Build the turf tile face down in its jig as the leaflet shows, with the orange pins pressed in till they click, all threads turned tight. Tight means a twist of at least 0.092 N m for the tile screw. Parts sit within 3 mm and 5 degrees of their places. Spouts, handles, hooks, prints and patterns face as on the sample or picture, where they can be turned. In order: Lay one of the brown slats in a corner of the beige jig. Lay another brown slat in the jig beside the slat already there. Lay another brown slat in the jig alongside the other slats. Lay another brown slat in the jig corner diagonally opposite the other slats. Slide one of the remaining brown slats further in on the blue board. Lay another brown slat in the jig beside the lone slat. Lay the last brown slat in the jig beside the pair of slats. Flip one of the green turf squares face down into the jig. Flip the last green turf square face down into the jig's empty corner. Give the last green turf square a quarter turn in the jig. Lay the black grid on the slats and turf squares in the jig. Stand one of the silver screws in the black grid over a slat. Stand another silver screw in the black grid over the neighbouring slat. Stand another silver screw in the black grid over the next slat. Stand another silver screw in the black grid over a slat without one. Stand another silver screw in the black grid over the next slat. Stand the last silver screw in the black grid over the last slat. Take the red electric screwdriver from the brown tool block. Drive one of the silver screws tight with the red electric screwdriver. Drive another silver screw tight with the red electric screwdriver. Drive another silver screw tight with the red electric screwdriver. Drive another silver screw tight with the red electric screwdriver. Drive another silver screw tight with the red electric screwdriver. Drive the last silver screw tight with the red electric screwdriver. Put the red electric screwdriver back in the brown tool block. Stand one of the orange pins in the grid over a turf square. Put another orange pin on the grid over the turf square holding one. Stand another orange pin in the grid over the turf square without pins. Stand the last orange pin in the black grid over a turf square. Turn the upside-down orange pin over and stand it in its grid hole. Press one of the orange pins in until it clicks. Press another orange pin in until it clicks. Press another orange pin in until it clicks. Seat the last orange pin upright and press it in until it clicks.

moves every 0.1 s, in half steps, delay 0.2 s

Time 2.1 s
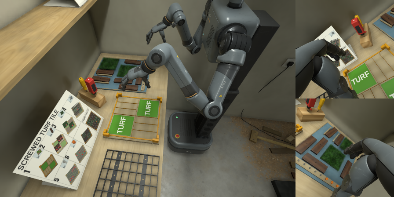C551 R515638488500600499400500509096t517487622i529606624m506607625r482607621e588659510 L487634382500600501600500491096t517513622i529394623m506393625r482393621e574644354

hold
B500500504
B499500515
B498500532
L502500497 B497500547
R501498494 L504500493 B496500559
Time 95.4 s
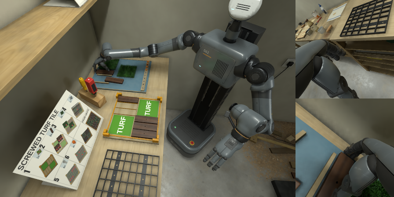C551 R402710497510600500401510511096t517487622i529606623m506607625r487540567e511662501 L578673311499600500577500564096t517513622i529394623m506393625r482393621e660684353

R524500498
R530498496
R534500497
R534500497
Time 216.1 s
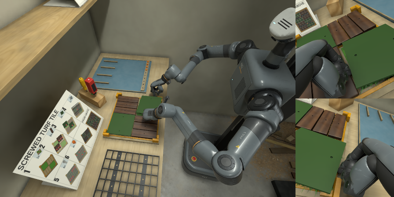C551 R515705422500595467406511532000t523544581i524548624m506544575r487540567e605661494 L507704381515595527598490483000t523456581i523453624m506456575r487460567e571639286

R479498492495482497500 L508492502496484495500
R479500492493484496500 L505494503498484496500
R483502493494488499500i500501500 L504498505499490497500i500499500
R491504492496492500500 L503502506499496497500
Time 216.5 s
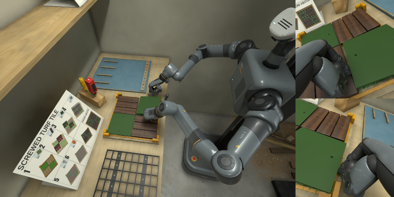C551 R512705422505594466404514523000t523544581i523547624m506544575r487540567e603659494 L507703380514596526599488492000t523456580i524452624m506456575r487460567e570638286

R498504492 L501504505500498500500
Ri500502501
hold
Ri500501500 L503500506
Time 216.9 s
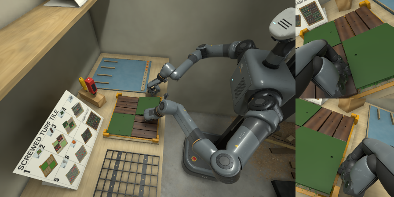C551 R511706422507593464403515519000t523544581i523547624m506544575r487540567e602659493 L507703380514596525599487496000t523456581i523453624m506456575r487460567e570639287

Ri500499500 Li500498501
hold
hold
Li500499500
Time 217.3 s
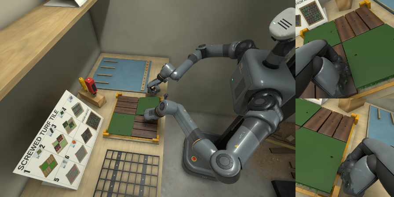C551 R511706422507593464403515519000t523544581i524548624m506544575r487540567e602659493 L507703380514596525599487496000t523456581i523453624m506456575r487460567e570639287

R501500494i500499499
R500504493500498504500i500498499 L502502508501500503500
R500506493499496509500i500499500 L502504508500500507500
R501506494498498511500i500502501 L505506507501500510500i500498501
R504506493498498508500i500501501e507504504 L505506507502500508500
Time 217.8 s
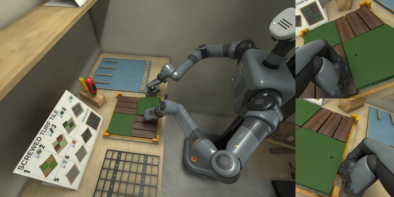C551 R510707422505593465403513519000t524544581i523547623m506544575r487540567e602659493 L507704380512596525599488497000t523456581i523453624m506456575r487460567e570640287

Ri500498499
L503502506502502501500
R500500493499500502500 L503502506502502501500i500499500
hold
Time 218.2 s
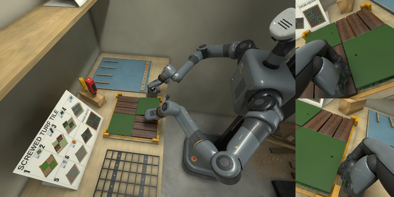C551 R511708422502593465402509518000t523544581i523547624m506544575r487540567e604660494 L507704380507596525600493497000t523456580i524453624m506456575r487460567e571641286

Ri500501500
R501498494 Li500498500
R501498498 L502500501i500497501
R501498503 L500500496
R503498506 L500500493
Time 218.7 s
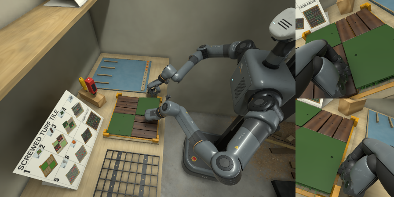C551 R510708422501593465402508519000t523543581i523547624m506544575r487540567e604660494 L507705380507596526600494497000t523456581i523453624m506456575r487460567e571641286

R504494509 L501496491i500499500
R509482508i500501501 L505484491
R519466504 L508468493
R530448501i500501500 L516450493
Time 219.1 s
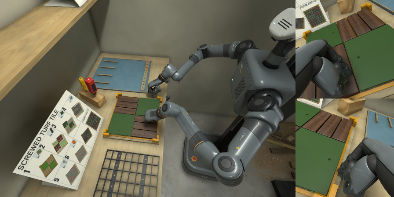C551 R511707424501593464402508518000t523543581i523547624m506544575r487540567e605660495 L508704379507596526600493496000t523456580i524452624m506456575r487460567e572641285

R532440500i500499500 L520440493
R528448500 L517448494i500499500
R521464500 L511464497e505472491
R509482501 L504484498
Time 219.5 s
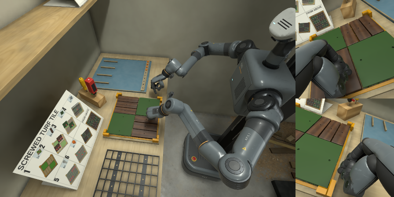C551 R516697424501593464402508518000t524544581i524548624m506544575r487540567e607657499 L510695377507596526600494496000t523456580i524452624m506456575r487460567e574635282

R503494499 L500496500
hold
hold
hold
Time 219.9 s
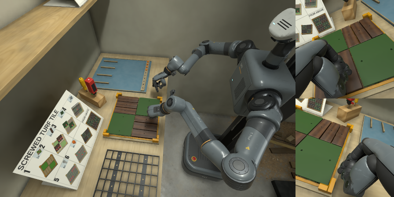C551 R519692424501593464402508518000t524544581i523547624m506544575r487540567e608655500 L512690376507596526600493496000t523456580i524452624m506456575r487460567e574631281

Lt500499508i501489503m500500505
Lt498510531i502474505m500496522
Lt494535543i504455503m500473543
Lt494555533i504455499m500448544
Lt496548513m500441526
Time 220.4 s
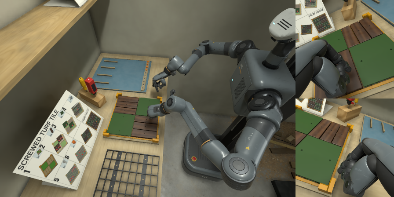C551 R519692424501593464402508518000t524544581i523547624m506544575r487540567e608655500 L512690377507596526600493496000t522458599i525437628m506456589r487460567e574631281

Lt499526500i502481496m500466508
Lt500511498i501489497m500481499
hold
hold
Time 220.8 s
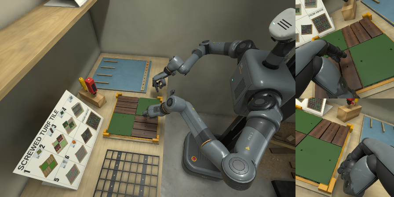C551 R519692424501593464402508518000t524544581i523547624m506544575r487540567e608655500 L512690377507596526600493496095t517510623i529398625m506399625r487460567e574631281

hold
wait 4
L495500485t500496501i500502500m500501500
L488500468497500501500t500494502i500501500
R500500500 L478502441495502501500t500496501i500502500m500505500
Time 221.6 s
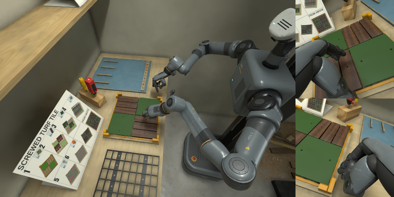C551 R519692424501593464402508518000t524544581i523547624m506544575r487540567e608655500 L512690377507596526600493496096t517513622i529395624m506393624r487460567e574631281

L470504420494502503500i500499500
L465502408494502503500
L464502406495502501500
L463502405492502502500
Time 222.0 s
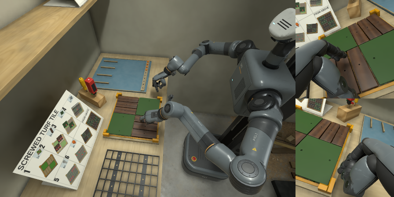C551 R519692424501593464402508518000t524544581i523547624m506544575r487540567e608655500 L507691365506597523600495496093t517508623i528401626m506397624r487460567e579627277

L464502406492504502500
L464504406492504502500
L464504403494502503500
L464502403494502503500
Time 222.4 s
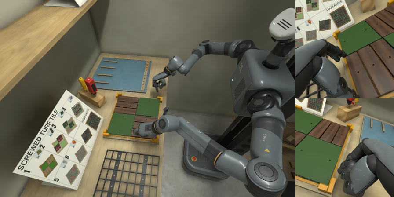C551 R519692424501593464402508518000t524544581i523547624m506544575r487540567e608655500 L499691344505598518600496493093t517508623i529399625m506398624r487460567e586620273

L464502406492502502500
L464504406492502502500e502486501
L464504406492502502500
L463502405492502502500
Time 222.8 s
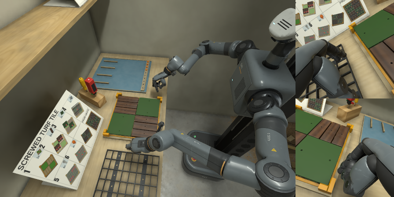C551 R519692424501593464402508518000t524544581i523547624m506544575r487540567e608655500 L491692323504599512600497492093t517508623i529399625m506398624r487460567e590617272

L465504404492502502500
L464508406493502505500
L465516408491504504500
L467530416492504502500
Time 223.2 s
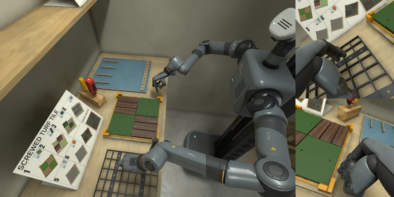C551 R519692424501593464402508518000t524544581i523547624m506544575r487540567e608655500 L483693302502600507599498490093t517508623i529399625m506398624r487460567e589616272

L473542431495502501500
L483544458495500501500
L494534483
L499518497
